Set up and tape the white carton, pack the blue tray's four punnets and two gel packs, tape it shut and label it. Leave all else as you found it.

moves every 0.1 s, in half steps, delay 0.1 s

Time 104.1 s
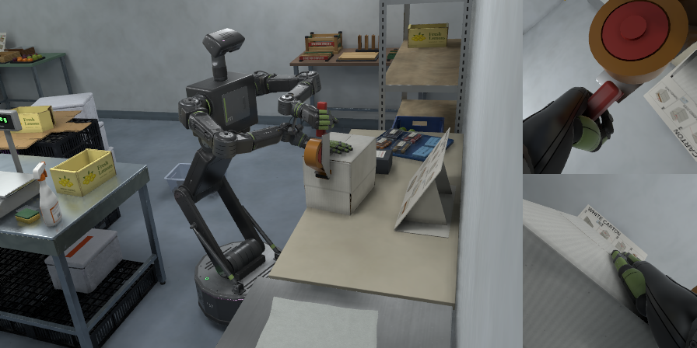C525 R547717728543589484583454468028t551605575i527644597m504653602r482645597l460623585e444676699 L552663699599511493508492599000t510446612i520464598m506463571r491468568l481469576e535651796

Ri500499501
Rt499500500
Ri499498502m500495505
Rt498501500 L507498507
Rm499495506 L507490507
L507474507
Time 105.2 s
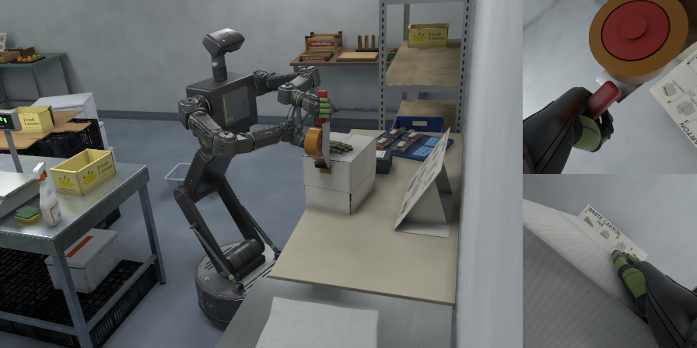C525 R547717728543589484583455468028t550606574i527644597m504654602r482644597l460623585e444676699 L553652700599513494507494600000t510446612i520464598m506463571r491468568l481469576e535645797

L514468518504502499500
Ri500498502 L519478526502502500500
Rm500494506r500497503 L527492544500502502500
R498508500t500500501 L534508553498502504500
R498484500i500497503r500498503 L534516551496500503500
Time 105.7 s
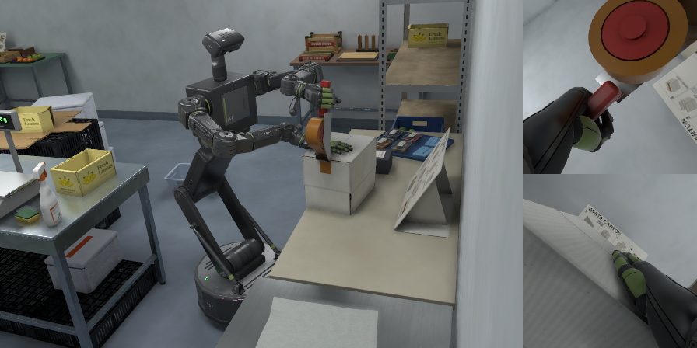C525 R547717728542589484583455468028t550606574i527644596m504654601r482645597l460623585e445676699 L556646707598516493507501600000t510446612i520463598m506463571r491468568l481469576e539643803

R476472513t501499501r500498503 L529520542500500502500m500500498
R429478540501498504500t501500500i500500501m500495505r500498503e468488480 L517520524i500503498
R390490559500496502500t502500500i500502498m500502498r500501499e453498474 L505508509l501500498
R373494565500496500500t505499499m500505495r500502498e456506481 L492494501505502495500
R394508556t502500500i500502497e469516488 L500496516500502500500e508496515
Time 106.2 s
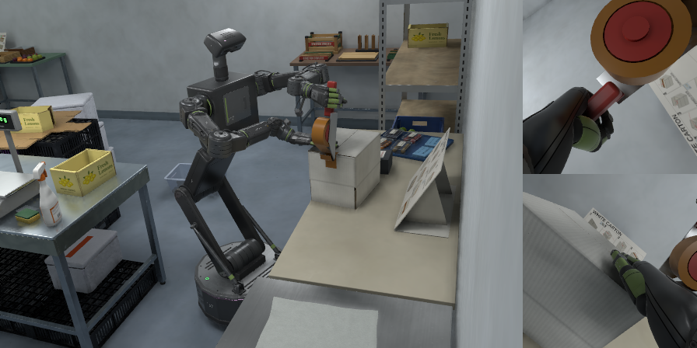C525 R531714737540590486585457469026t553605575i527643598m504649606r482643600l460623585e439674696 L562650713598518492507503600000t510446612i520463598m506463571r491467568l481469576e544646811

R446530530t498501500i500502497m500503497e484524498 L522502547489500507500l502500498e526508548
R489540511t499500500r500501499 L547508574480500514500e541524578
R503524504 L560516590478500515500e543532596
Rt502499500i500500499 L566520601480500516500e539536612
R498512500501500506500t501500500m499497503r499497503 L569524609482500514500e531538625
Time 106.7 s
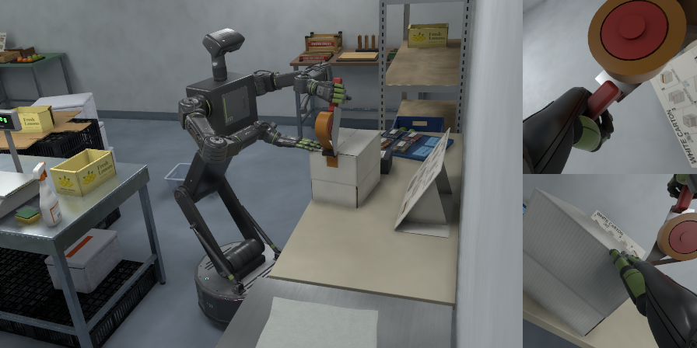C525 R520718743543589486584455471031t555604574i528645595m506656599r483647595l460623585e434679695 L570652728596524488507520598000t510446612i521462599m506463571r491468568l482469576e552649825

Ri498499501m498497504r499497504 L571526611487500510500t502486492e520536631
R497512496i496499501 L567522609491500507500e508530630
L566518605496502503500i500503498m500500499l501499498e495520620
Rt501500500i495498502m497496505r500499500 L564526601500502502500e487518621
Ri496498501r500501499 L561528596500502502500e478520612
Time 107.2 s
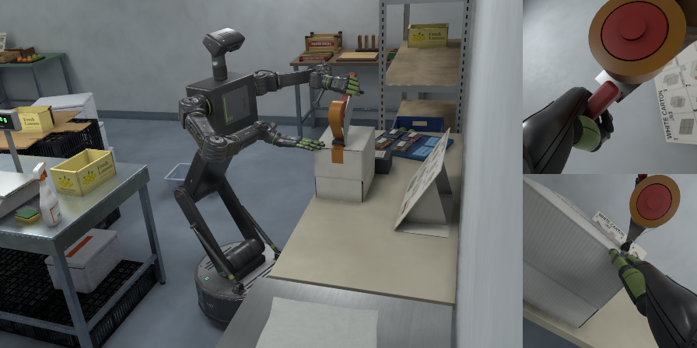C525 R520718743543589486585455472032t556604574i529646594m505656599r482645598l460623585e434679694 L587656757593533484503538592000t510446612i521462599m506463571r491468568l481469576e555658858

Ri496497502r501500499 L560526590498502502500e471514603
Ri496498501r501500500 L558528588496500501500e466514595
Rt499500500i496498500m499495505 L554528587496500501500e462508584
Ri496499500m499495506 L552528583496500501500
Ri497500498m498494507 L549526579496500501500
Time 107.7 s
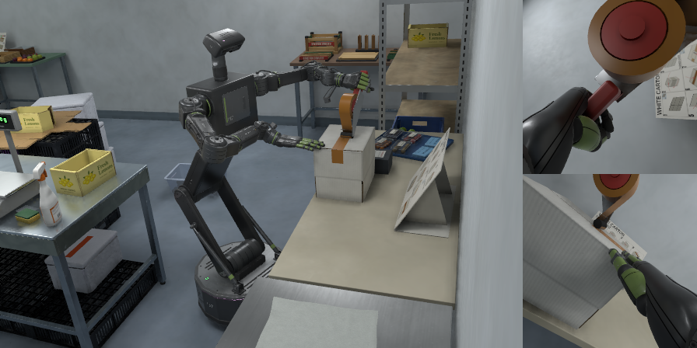C525 R520718743542589486585455472033t556604574i526646593m505656598r483645597l460623585e434679694 L602661782590538479500548588000t510446612i521461599m506463571r491468568l481469576e547662885

Ri499498500m498492509 L544522570498500500500
Rm497491510 L539514559500498498500
Ri500497503m497490510 L527506542
Ri501497504m497490511 L514504520505500495500
Ri501497504m497489511r499499502
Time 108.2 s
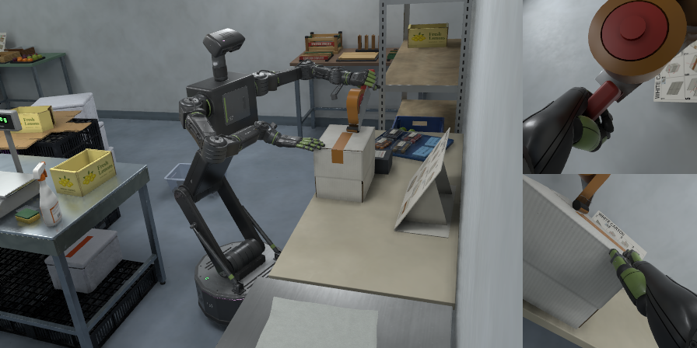C525 R520718743542589485585455472032t556604574i525645592m505656599r483645597l460623585e434679694 L611664797588540477498553584000t510446612i521461599m506463571r491468568l481469576e539662898

Ri502497504m497490510r499499501
Ri502497505m496489511
Ri502497505m496490511 L480506518509492495500
Ri502496505m496490511r501501498 L438516559513476496500
Rm495489511r501502497 L423522569513470496500
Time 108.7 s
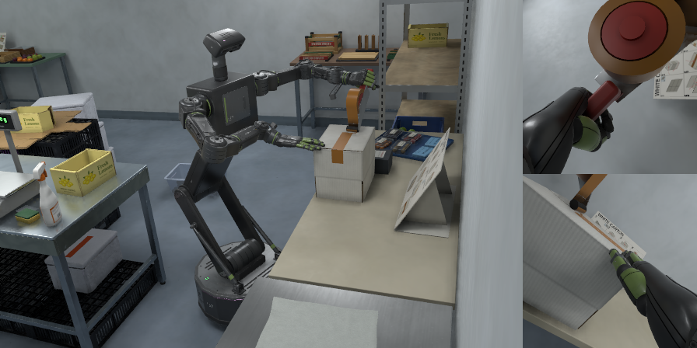C525 R521718743543589485584455472031t556604574i526645594m506655600r482643600l460623585e434679694 L609665801589541481494553585000t510446612i521461599m506463571r491468568l481469576e538662900

Ri501496505m495489511r501502496 L450528532
Ri501496505m495489511r501503496 L481528490513496494500
Ri501495507r501503495 L490526465
Ri502496506r501503495 L490520463
Rr500503495 L495518477
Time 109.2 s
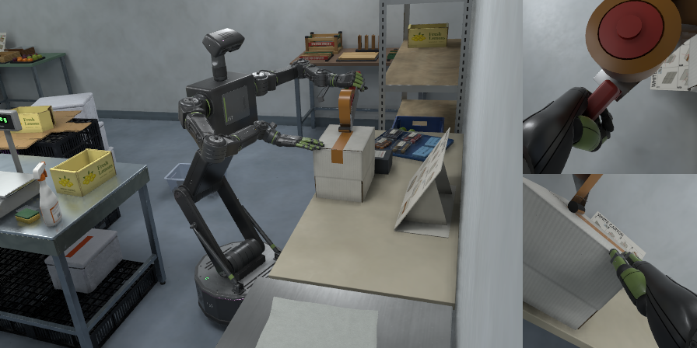C525 R520717743543589485584454471030t556604574i526644596m505654601r483643600l460623585e434679694 L598667805590543490483554583000t510446612i521460600m506463571r491468569l481469577e534662904

Ri502497504r500500499
Rm495489511
Ri502496504r500499501 Li500503498l501499498
Rr499502497 L501516492
L496516483
Rr499503496 L496516481
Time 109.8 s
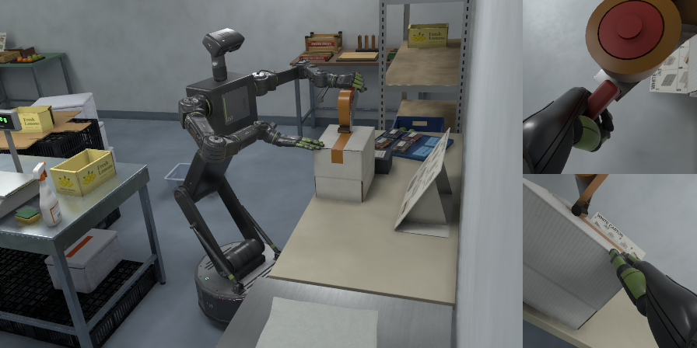C525 R520717743543589485584454472030t556604574i527644597m504653602r483642601l460623585e434679694 L597667803590543490483554583000t510446612i521460600m506462571r491468569l481469577e535662902

Rr500503495 L498516486
Ri501496504r500503495
Rr500503495
hold
L501516492
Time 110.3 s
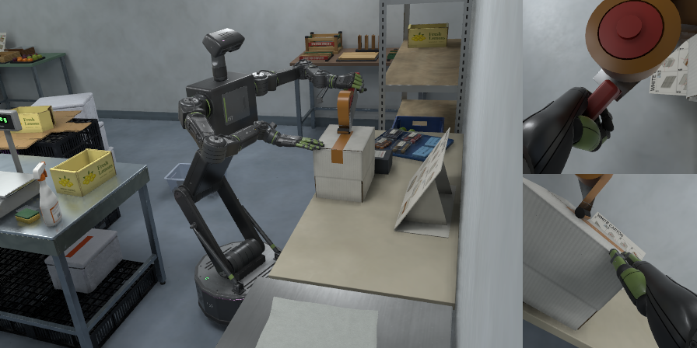C525 R520717743543589485584454472030t556604574i527644596m504653602r482643600l460623585e434679694 L597667801590543490483554583000t510446612i521459600m506462571r491468569l481469577e537662901

L498516484
L496516481
Ri502495505 L498516486
hold
hold
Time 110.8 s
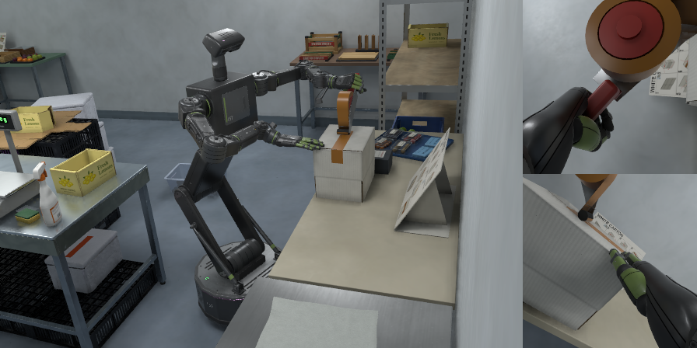C525 R520717743543589485584454472030t556604574i527643596m504653602r482643600l460623585e434679694 L596667799590543490484554583000t510446612i521459600m506462571r491468569l481469577e538663899

L497516488
Ri501495506 L494518481
L496530483
L499542488
L501554492
L502562498
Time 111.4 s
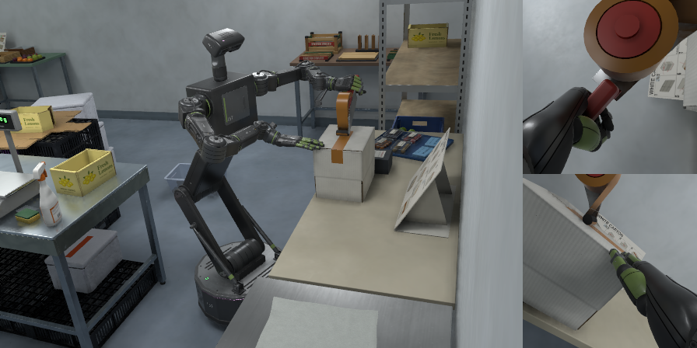C525 R520717743543589485584454472030t556604574i527644597m504653602r483643600l460623585e434679694 L595669797589543489483555582000t510446612i521459601m506463571r491468569l482469578e539663898

Ri502495505 L509554511
L516544530i500504498l501499497
L534534569
L546526600
L540508585r499498497
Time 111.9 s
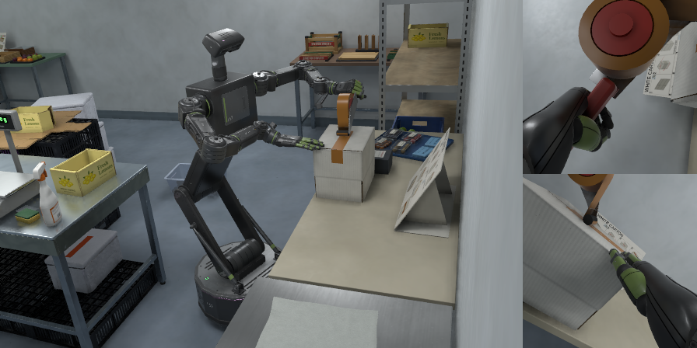C525 R520717743543589485584454472030t556604574i527644597m505653602r483643600l460623585e434679694 L597676804588546487481558579000t510446612i521455602m506463572r492469570l483469580e534663904

Ri501495506 L526488552m500500499
L517458524531500480500
L510426513528500481500
Ri501495505m495490510 L505394505524500485500
L502380500517500490500
